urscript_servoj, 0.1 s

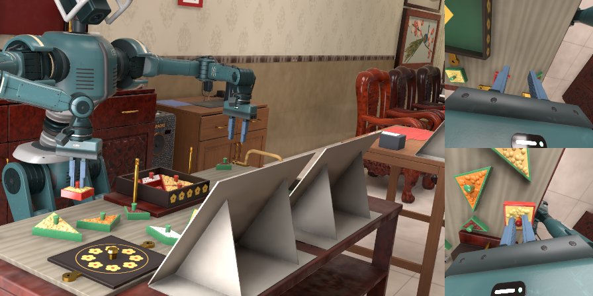R joints 98 70 -112 126 -97 76 -63, 350 -282 939, 0 1 -100, -88 -48 -1, 14. L joints 84 70 -83 104 89 -92 -57, 435 363 1001, 0 0 -100, -100 1 0, 40. Torso joints 435. Base. Camera 1483 -1350 1406, -53 82 -22, 83 56 9
servoj([1.7119, 1.2272, -1.9634, 2.2067, -1.6879, 1.3250, -1.0913]) # right
rq_move(222) # right
servoj([1.4691, 1.2200, -1.4483, 1.8084, 1.5476, -1.6068, -0.9969]) # left
rq_move(163) # left
set_torso([0.435])
set_base([0.000, 0.000, 0.0000])

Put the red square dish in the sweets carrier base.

servoj([1.8805, 1.2424, -1.9099, 2.2324, -1.5213, 1.4708, -1.1097]) # right
rq_move(255) # right
servoj([1.4705, 1.2196, -1.4478, 1.8077, 1.5483, -1.6085, -0.9971]) # left
set_torso([0.434])
